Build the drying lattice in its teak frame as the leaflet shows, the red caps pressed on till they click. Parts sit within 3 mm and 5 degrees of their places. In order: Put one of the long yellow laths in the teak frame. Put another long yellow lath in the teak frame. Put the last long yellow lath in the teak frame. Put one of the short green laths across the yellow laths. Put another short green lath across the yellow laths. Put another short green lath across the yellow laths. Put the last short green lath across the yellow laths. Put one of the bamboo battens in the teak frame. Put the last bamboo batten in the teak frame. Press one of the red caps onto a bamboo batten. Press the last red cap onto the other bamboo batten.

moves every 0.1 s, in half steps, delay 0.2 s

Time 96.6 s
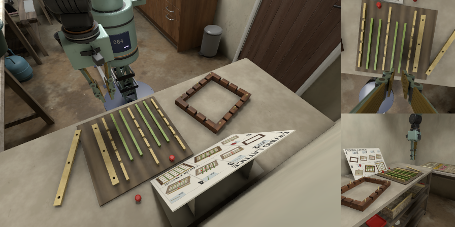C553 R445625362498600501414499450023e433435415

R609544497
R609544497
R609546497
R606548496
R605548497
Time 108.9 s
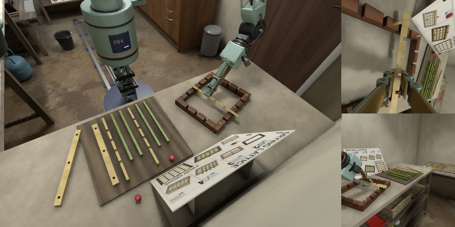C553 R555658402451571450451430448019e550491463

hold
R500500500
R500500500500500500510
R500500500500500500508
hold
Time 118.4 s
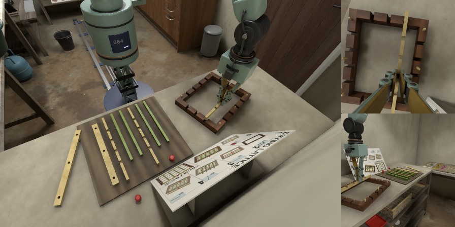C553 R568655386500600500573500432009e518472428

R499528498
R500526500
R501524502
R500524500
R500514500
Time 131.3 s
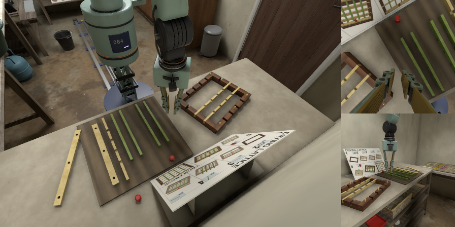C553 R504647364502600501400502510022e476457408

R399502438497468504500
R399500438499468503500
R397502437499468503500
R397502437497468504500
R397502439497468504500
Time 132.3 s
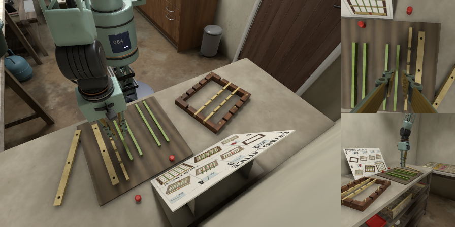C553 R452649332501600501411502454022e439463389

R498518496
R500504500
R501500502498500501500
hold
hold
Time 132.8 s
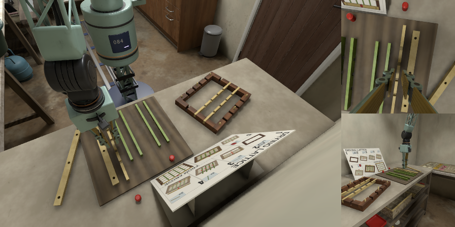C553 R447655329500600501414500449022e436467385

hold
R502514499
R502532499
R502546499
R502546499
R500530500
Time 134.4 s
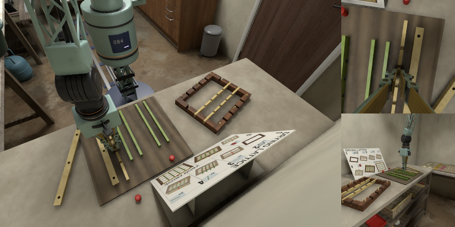C553 R447664328500600500414500449009e438474381

R500498500
R500482500
R501460502
R505432504500502500500
R515420510500506500500
R541434530500514500500
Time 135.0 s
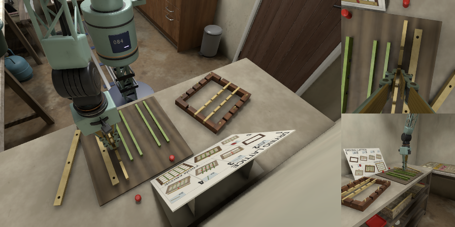C553 R447659329500600500414500449009e437471383

R571460553503524501500
R589486566503530501500
R595496572503532501500
R595502572502532499500
R597502573504532498500
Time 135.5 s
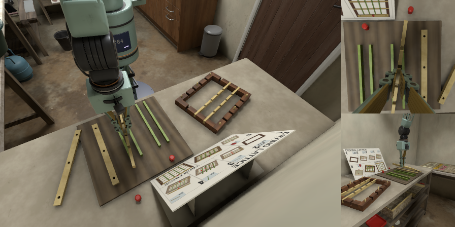C553 R462647340499600499406499466009e445459394

R596500574504532498500
R596502571503532496500
R595504572503532496500
R595502572503534496500
R595502572503534496500
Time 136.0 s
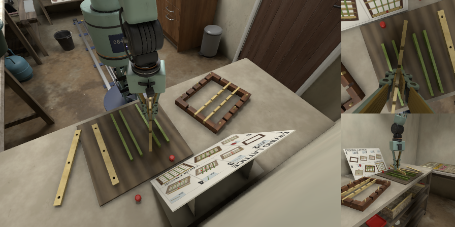C553 R486647358499600499400499495009e464456403

R596502571501532497500
R596502571501532497500
R597502573504532498500
R596500574503532496500
R595502572503532496500
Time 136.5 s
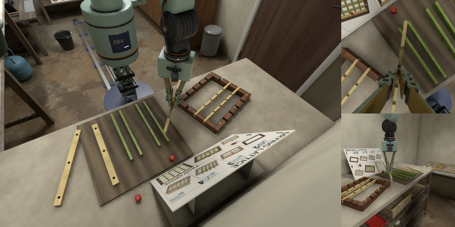C553 R511648377499600498403499525009e483455415

R595502572503534496500
R596502571503534496500
R597502573503532496500
R595502572503532496500
R589514566503528496500
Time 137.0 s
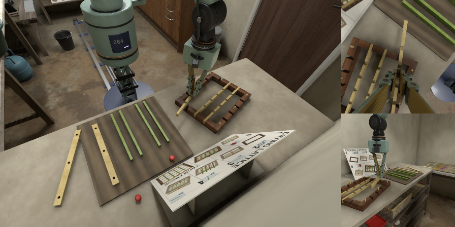C553 R535648396499600499415500552009e500455428

R575526556503524496500
R548538536503516496500
R521538514
R503526501
R499512498501500497500
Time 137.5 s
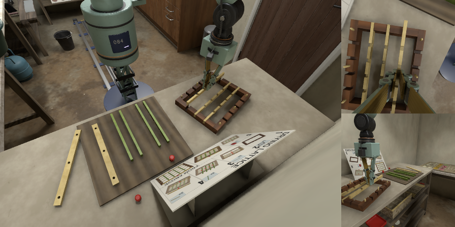C553 R553653409499600499427500569009e515460439

hold
hold
R499510498501500502500
R499518498
R499526498
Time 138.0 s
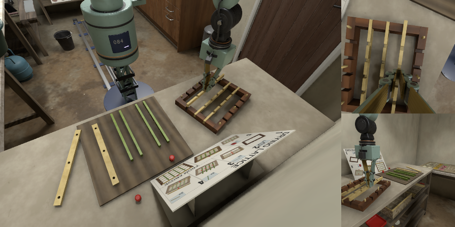C553 R553656409500600500427500569009e516463437

R497526499
R500526500
R500522500
R500512500
hold
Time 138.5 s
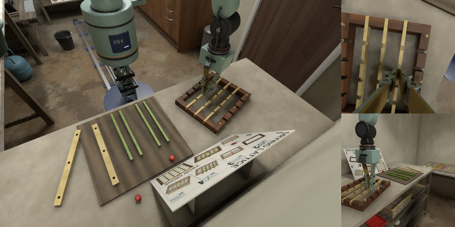C553 R553662409499600500427499569009e519467435

hold
hold
R500502500501500502513
hold
hold
R500502500
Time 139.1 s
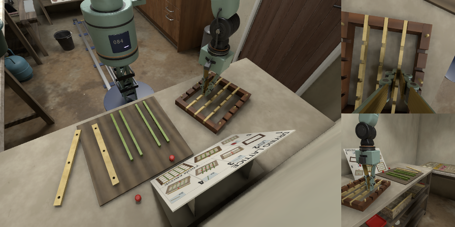C553 R553663409499600501427499569010e519468435

R500498500
R500482500
R499462498
R495434496499498498500
R486422491500494500500
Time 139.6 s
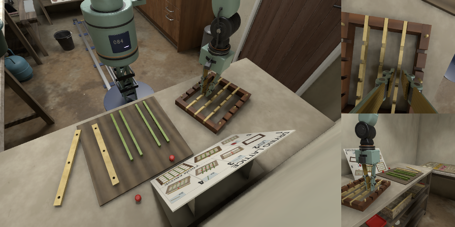C553 R552661409499600500427499569022e519468435

R463436481503480501500
R442466467503468501500
R429490456501462502500
R425498456500462500500
R427502457500460500500
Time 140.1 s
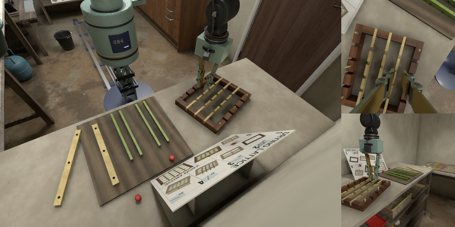C553 R544647404500600500417500556022e508456437

R425502456501460502500
R427502460499460503500
R427502457499462503500
R427502457499462503500
R427502457499462503500
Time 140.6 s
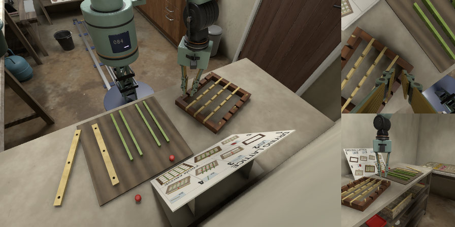C553 R525648393501600501403500523022e496454426

R426502458498462501500
R426500458498462501500
R426502458499460503500
R428502459499460503500
R427502457499460503500
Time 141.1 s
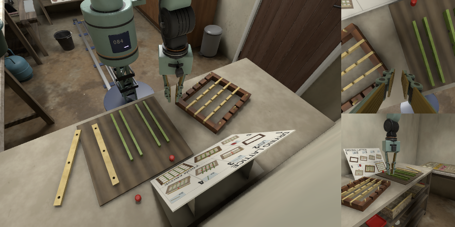C553 R504648381501600501401501485022e481453415

R427504457498462501500
R431512460498464501500
R438520465499468503500
R458528477497478504500
R480532488497490504500
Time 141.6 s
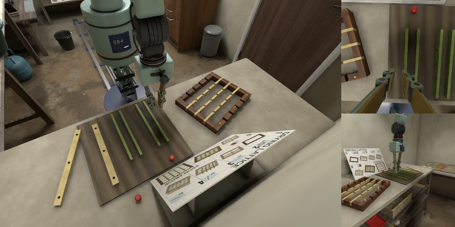C553 R488650371501600501410502456022e470454408

R494524497
R499510498498500501500
hold
hold
R500514500498500501500
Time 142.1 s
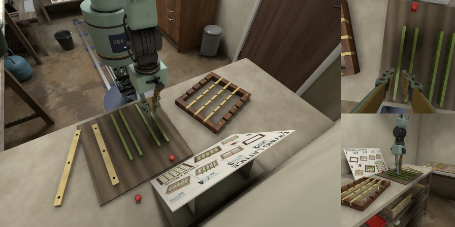C553 R484655369500600501414501449022e468459402

R501530502
R501544502
R500544500
R500530500
R500514500
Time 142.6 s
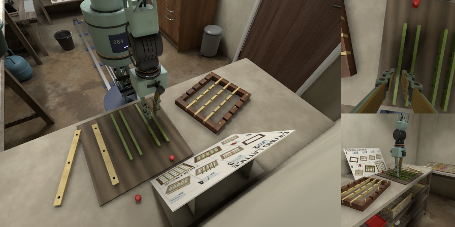C553 R484661369500600500414500449022e469462400

hold
hold
hold
R500500500500500500478
hold
hold
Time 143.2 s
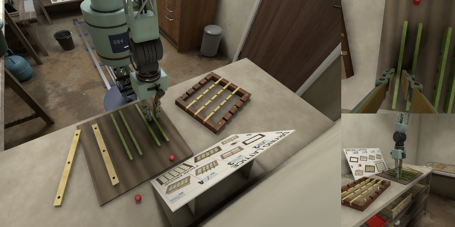C553 R484664369500600500414500449022e470466398

hold
R500496500
R500482500
R500464500
R504440503
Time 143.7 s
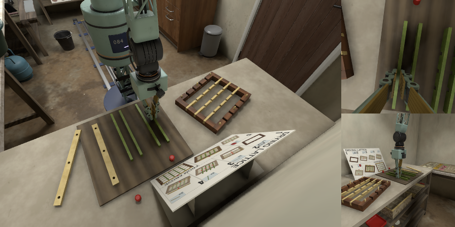C553 R484664369500600500414500449009e470466398

R513426507
R539434522501496502500
R568456539501494502500
R591482552501492502500
R598494557503490501500
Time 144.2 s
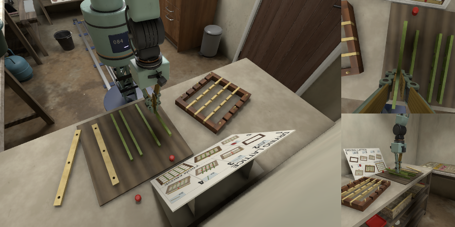C553 R487649371500600499414500448009e469454407

R600504556502490499500
R598504557503490496500
R599502559503492496500
R600502556503492496500
R601502558503490496500
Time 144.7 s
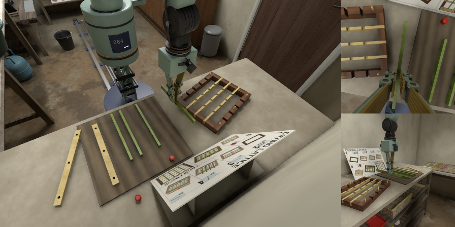C553 R511647384498600499419498442009e487453420

R600504556503490496500
R601502558502490495500
R601502558503492496500
R598502557501490497500
R600502556501490497500
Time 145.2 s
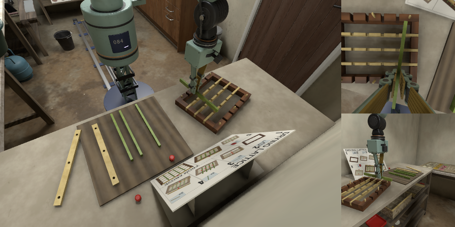C553 R537648399498600499424498436009e503455432

R600504556503490496500
R597504555503492496500
R590514550502492495500
R575528544502494495500
R545538526503496496500
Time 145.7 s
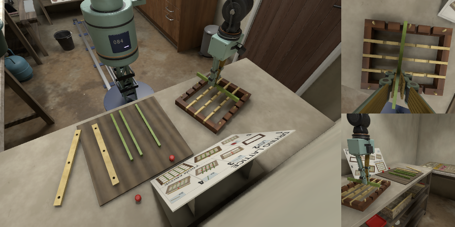C553 R561648414498600500429498430009e518459445

R519536510
R503522501
R499508498500500496500
hold
hold
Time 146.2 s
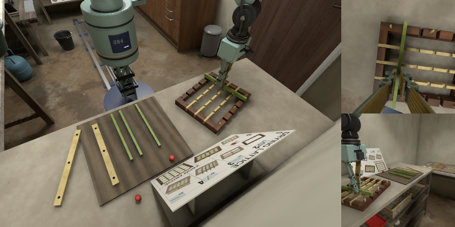C553 R572656420499600500431500427009e527466448

R498510501
R498520501
R498528501
R500526500
R500526500
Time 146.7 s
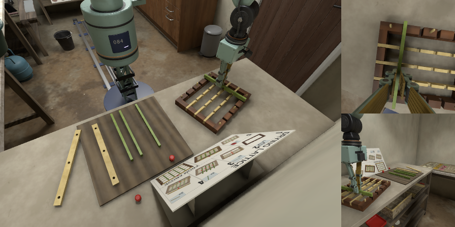C553 R572658420500600500431500427009e527467447

R500522500
R500514500
hold
hold
R500502500500500500513
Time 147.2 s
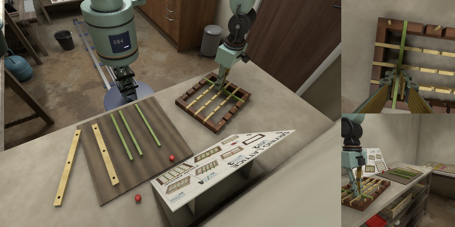C553 R572663420500600500431500427009e529471445

hold
hold
hold
hold
hold
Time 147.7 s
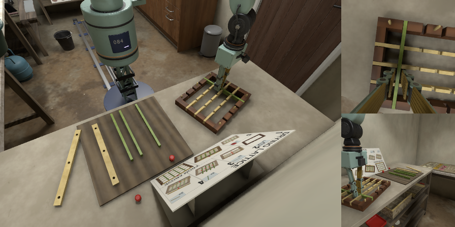C553 R572663420500600500431500427022e529472445

R500498500
R500482500
R497460499
R490432494
R477420487500502500500
R449438468501504502500
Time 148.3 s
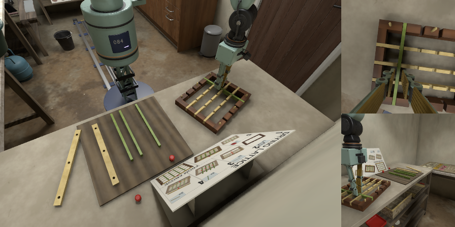C553 R571658420500600500431500427022e528469446

R418466453501508502500
R399492442501508502500
R396498440501508502500
R396502440501508502500
R395504438499510503500
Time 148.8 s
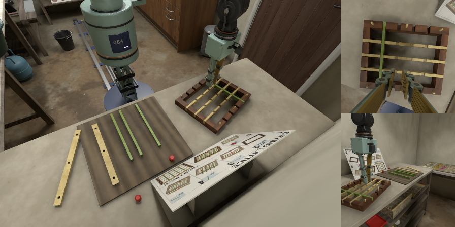C553 R552647408501600500427501431022e511456439

R394502441499510503500
R396502440499508503500
R396502440500508504500
R396502440499508503500
R397502442497510504500
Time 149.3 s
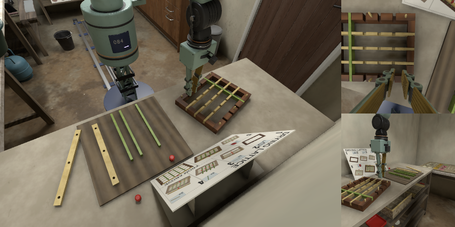C553 R528648394501600501423501436022e498454428

R394502441497510504500
R396502440497508504500
R396502440500508504500
R396504440500508504500
R396504440497510504500
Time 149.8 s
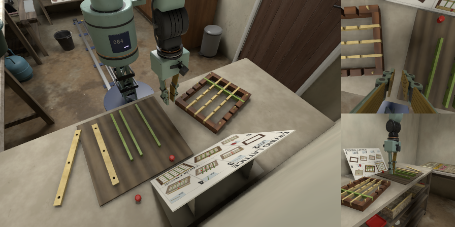C553 R501648379502600500418501443022e480453415

R402512443497508504500
R415520450497508504500
R443530465
R470532482
R491522496
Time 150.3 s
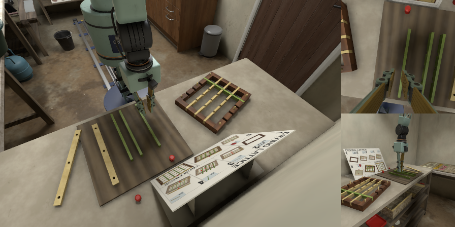C553 R477651365501600501414501449022e462455403

R499510498
hold
R502500499
hold
hold
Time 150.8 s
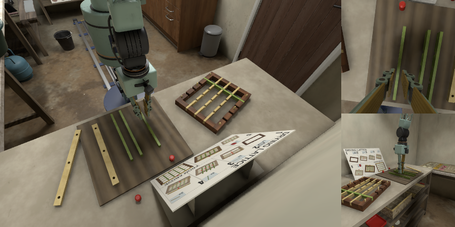C553 R475655363500600500414500449022e461458399

R500516500
R500532500500502500500
R500546500
R498544501
R498530501
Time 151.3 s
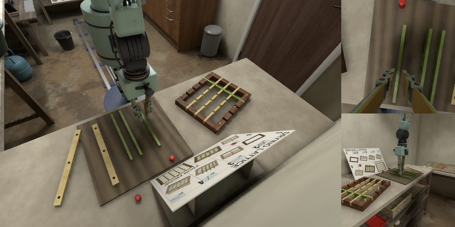C553 R475659363500600500414500450022e461461398

R500516500
hold
hold
hold
R500500500500500500478
R500500500
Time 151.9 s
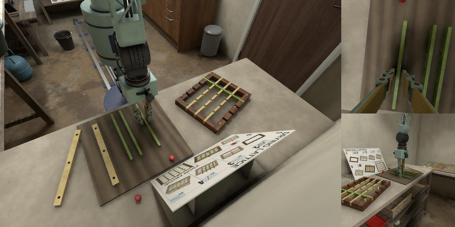C553 R475664363500600500414500450022e463466394

hold
hold
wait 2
R500496500
R500482500
R500464500
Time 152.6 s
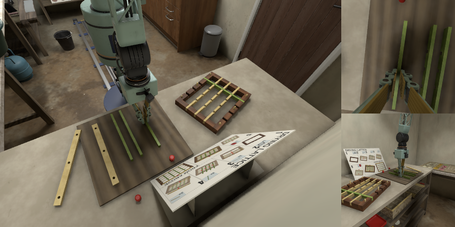C553 R475664363500600500414500450009e463466394

R504440503
R510428506502498499500
R537432519503496501500
R564454532503494501500
R589480544501492502500
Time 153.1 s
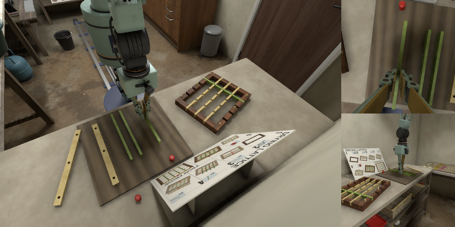C553 R476653364500600499414500449009e461457400

R597494551500490500500
R601502553502490499500
R601502553501490497500
R600502551503492496500
R600502551503492496500
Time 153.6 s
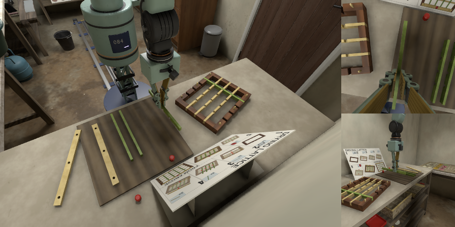C553 R496647375498600499418498443009e476453412

R600504551503490496500
R601504553501490497500
R601502553501492497500
R601500553503492496500
R600502551503490496500
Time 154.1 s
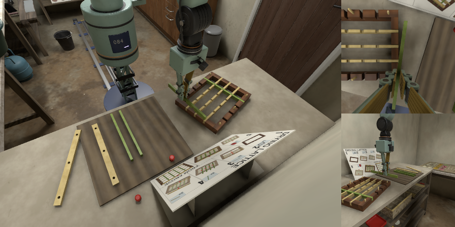C553 R522648388498600499422498437009e494454423

R601502550503490496500
R601504553501490497500
R597504551500490496500
R588516546500492496500
R573528536503494496500
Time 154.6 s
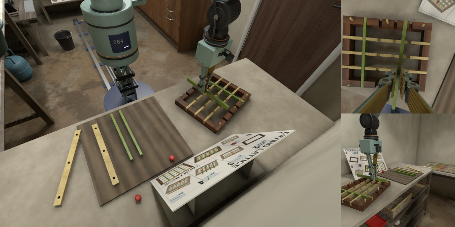C553 R547648402498600500428498431009e509458435

R545538521503496496500
R518536509
R503522501
hold
hold
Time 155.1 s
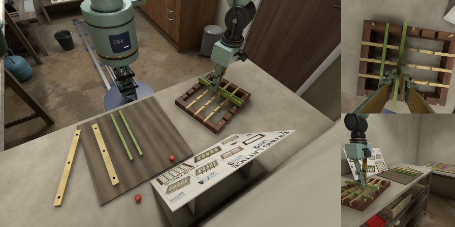C553 R563655410498600500431499427009e521465440

hold
R500512500
R500522500
R500528500
R500524500
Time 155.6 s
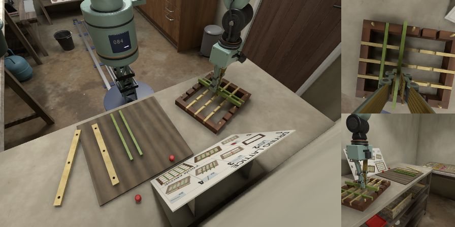C553 R562656410500600500431500427009e521466439

R500524500
R500524500
R500514500
R500504500
hold
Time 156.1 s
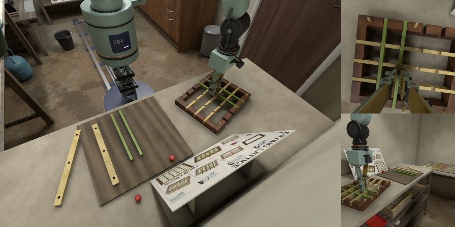C553 R562663410499600500431500427009e524471437

hold
R500502500500500500513
hold
hold
hold
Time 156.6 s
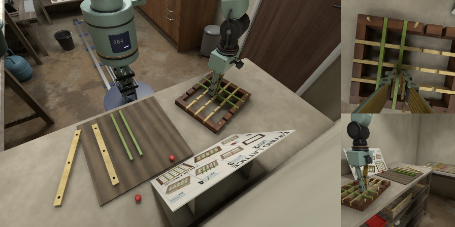C553 R562664410500600500431500427016e524471437

R500490500
R500472500
R496448497
R490424494
R467426484500502500500
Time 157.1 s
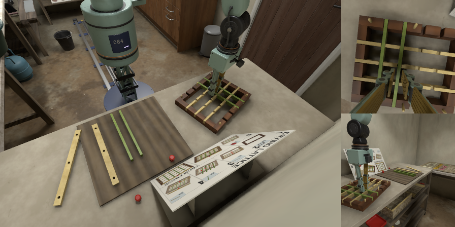C553 R562660410500600500431500427022e523469438

R435448467500506500500
R409478451501508502500
R399496445503508501500
R397500446501508502500
R394502445501508502500
